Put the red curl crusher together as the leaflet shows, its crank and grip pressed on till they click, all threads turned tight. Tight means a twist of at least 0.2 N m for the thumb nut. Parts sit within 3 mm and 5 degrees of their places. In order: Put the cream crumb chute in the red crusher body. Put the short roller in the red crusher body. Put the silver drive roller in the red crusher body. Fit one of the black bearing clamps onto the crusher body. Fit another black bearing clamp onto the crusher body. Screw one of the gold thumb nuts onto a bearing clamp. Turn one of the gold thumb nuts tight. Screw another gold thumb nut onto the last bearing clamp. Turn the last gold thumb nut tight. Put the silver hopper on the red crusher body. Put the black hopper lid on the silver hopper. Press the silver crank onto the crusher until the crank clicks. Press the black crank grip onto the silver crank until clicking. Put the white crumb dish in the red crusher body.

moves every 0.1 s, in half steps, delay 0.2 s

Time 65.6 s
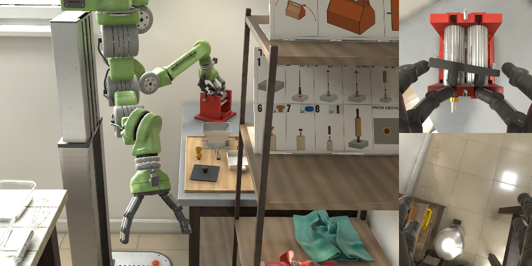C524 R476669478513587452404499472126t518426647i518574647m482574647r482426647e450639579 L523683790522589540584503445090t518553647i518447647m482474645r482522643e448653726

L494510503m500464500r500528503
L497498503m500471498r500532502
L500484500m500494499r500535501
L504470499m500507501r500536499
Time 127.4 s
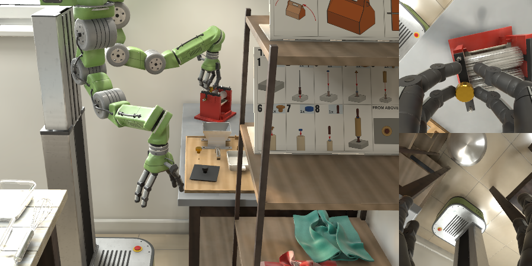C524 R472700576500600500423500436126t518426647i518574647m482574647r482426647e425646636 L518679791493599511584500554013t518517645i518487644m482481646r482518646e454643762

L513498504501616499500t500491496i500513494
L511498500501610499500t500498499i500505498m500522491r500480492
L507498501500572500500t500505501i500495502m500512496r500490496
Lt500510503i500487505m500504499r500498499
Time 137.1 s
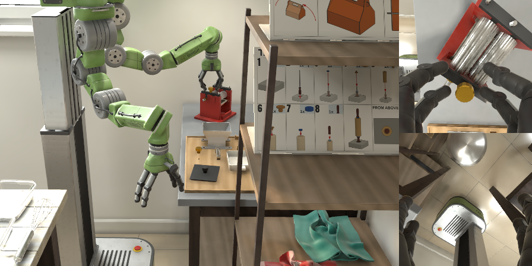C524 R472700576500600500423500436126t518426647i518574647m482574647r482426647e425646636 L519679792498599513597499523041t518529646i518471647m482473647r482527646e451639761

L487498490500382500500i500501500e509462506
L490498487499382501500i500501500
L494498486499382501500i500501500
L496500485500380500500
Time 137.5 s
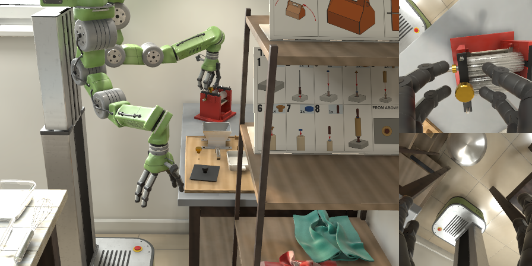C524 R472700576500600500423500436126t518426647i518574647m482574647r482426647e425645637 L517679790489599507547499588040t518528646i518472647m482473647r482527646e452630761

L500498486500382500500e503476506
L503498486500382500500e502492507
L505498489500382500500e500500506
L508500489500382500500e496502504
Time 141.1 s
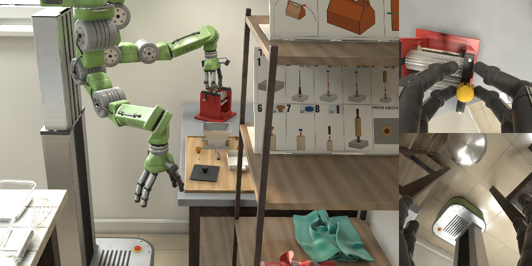C524 R472700576500600500423500436126t518426647i518574647m482574647r482426647e425645637 L524679785510599492441500420018t518517646i518483647m482482647r482519648e447630762

L484500496500618500500r500492497
L484500499499618499500m500508498r500491497
L482500502500620500500m500508498
L483500506500618500500m500508497r500490496
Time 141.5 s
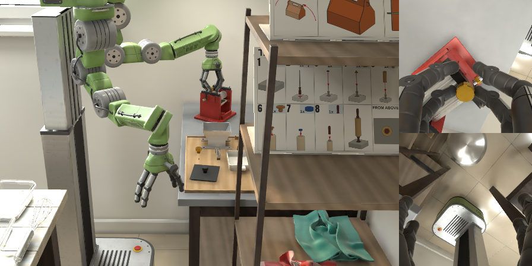C524 R472700576500600500423500436126t518426647i518574647m482574647r482426647e425645637 L521679783501599487400499490016t518516646i518484647m482482647r482519648e450630763

L483500509500618500500m500509497r500489496e511490500
Re501506499 L486500512499618501500e510480498
L487500513501618501500m500510497r500489496e507486496
L492500514500618500500r500488496e504498493
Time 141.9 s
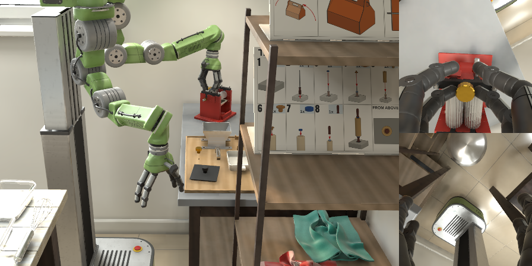C524 R472700576500600500423500436126t518426647i518574647m482574647r482426647e425645636 L517679785491599491427500568016t518516646i518484647m482481647r482518647e452629763

L495498517500618500500m500511496e501502493
Re501498499 L497500517500618500500e498512493
Re501496499 L502500516501618499500m500512496r500488496e494518492
L503498514501620499500r500488496
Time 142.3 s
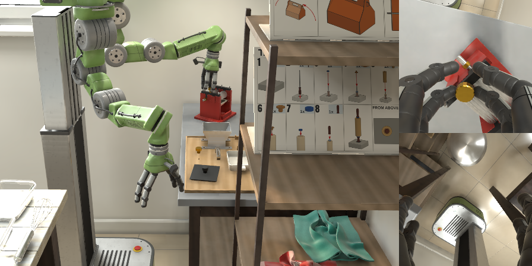C524 R472700576500600500423500436126t518426647i518574647m482574647r482426647e425646636 L516679788486599501502500600016t518516646i518484647m482481647r482518647e452629762

L507498513500618500500m500513496r500487496
L509500511500618500500m500513495
L511500508501620499500m500514495r500486495
L511498505501618499500
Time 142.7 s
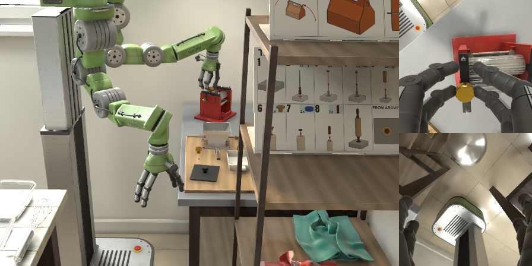C524 R472700576500600500423500436126t518426647i518574647m482574647r482426647e425645637 L518679791491599510576500565016t518516646i518484647m482481647r482518647e451636761

L513498504500618500500m500515495
L513500501500614500500m500515495
L508498500501576499500m500516495r500485494
L501498501501532499500
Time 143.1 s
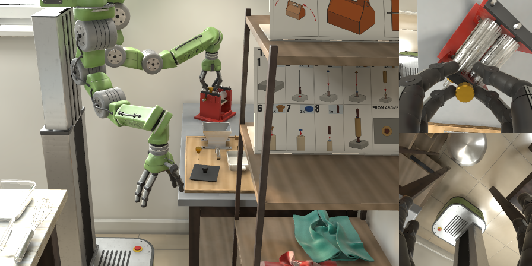C524 R472700576500600500423500436126t518426647i518574647m482574647r482426647e425645637 L521679792502599513599500487016t518516646i518484647m482481647r482518647e450644761

Lm500517494
hold
Lt500503500i500497500m500515494r500487494
Lt500508500i500492500m500508495r500493495
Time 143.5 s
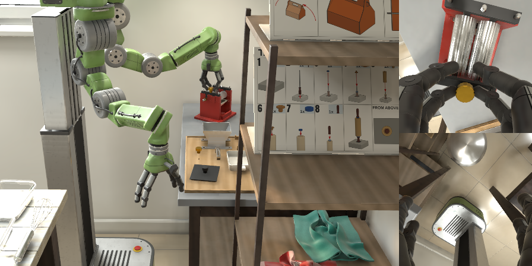C524 R472700576500600500423500436126t518426647i518574647m482574647r482426647e425645637 L522679792506599513593499464016t518516646i518484647m482482647r482518647e450645761

Lt500510500i500489500m500504495r500497495
L499498501m500502496r500498496
Lt500504500m500501497r500499497
Lm500500499r500501499
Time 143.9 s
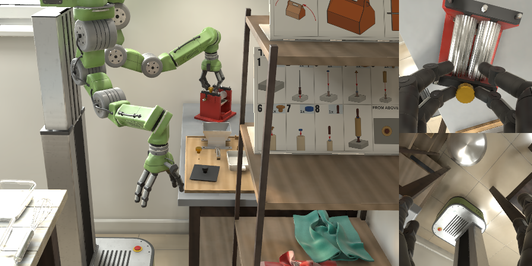C524 R472700576500600500423500436126t518426647i518574647m482574647r482426647e425645637 L522680792506599513593499464035t518526647i518475647m482481644r482519644e450645761

L496498499499496499500m500499500r500502500
L492498500497458500500m500498501r500503501
L487500502499414501500m500496501r500505502
L483500500500388500500m500494502r500505503
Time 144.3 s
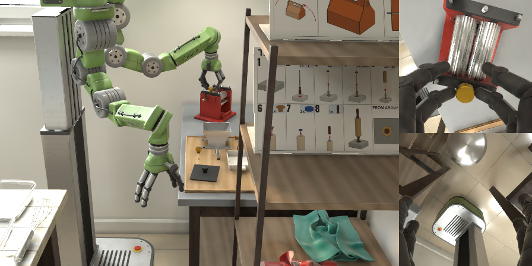C524 R472700576500600500423500436126t518426647i518574647m482574647r482426647e425645637 L521679792505599513597499474038t518527647i518473647m482480644r482521644e450644761

L483500497500382500500m500495502r500504502
L484498493500380500500
L484498490500382500500
L486498489500382500500
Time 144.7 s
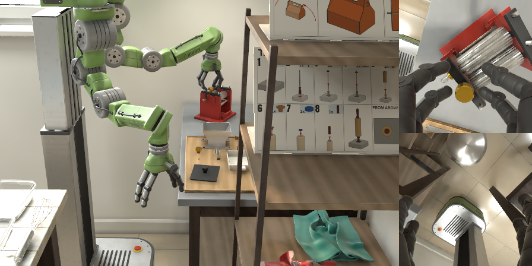C524 R472700576500600500423500436126t518426647i518574647m482574647r482426647e425645637 L518679791494599512585499553038t518527647i518473647m482474646r482526646e451636761

L490500487499382501500
L494498486499382501500m500499500
L497498486500382500500e507468507
L500498486500382500500e504484507
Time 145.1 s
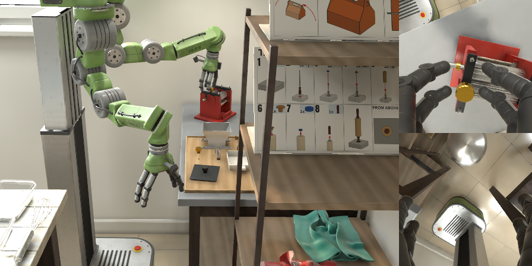C524 R472700576500600500423500436126t518426647i518574647m482574647r482426647e425645637 L516680788487599503517499598038t518527647i518473647m482474646r482526646e452627762

Re501506499 L503500486500382500500e503498508
L505500486500382500500e500500506
L508498489500382500500
L510498493499382499500
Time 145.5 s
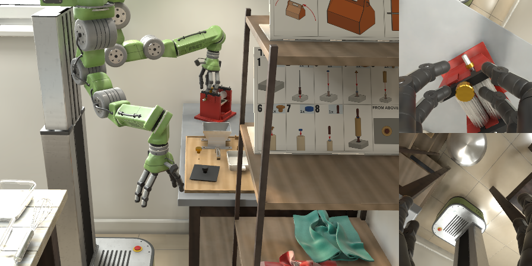C524 R472700576500600500423500436126t518426647i518574647m482574647r482426647e425646637 L517680785489599493438499578038t518527647i518473647m482473646r482526646e452625763

L511500494499382499500
L513498498500382500500
L513498501500382500500
L513500504500382500500
